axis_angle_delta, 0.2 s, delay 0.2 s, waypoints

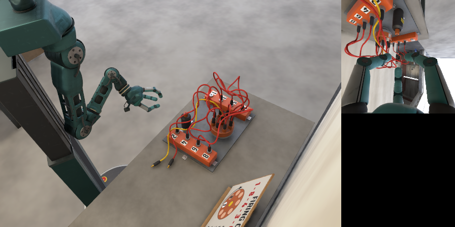R 368 -11 263, 81 -13 -57, 39 85 36, 36, tips 0 -26 153, 23 13 153, -23 13 152. Base. Camera 149 -841 1180, 20 61 -77, 91 -40 -8

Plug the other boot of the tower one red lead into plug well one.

position: -2.6 -4.0 -1.2; rotation: -0.63 0.70 0.34 28.6; gripper: 3.6; thumb: 0.0 0.1 0.0; index: 0.0 0.0 0.0; middle: 0.0 0.0 0.0
base: 0.0 0.0 0.0
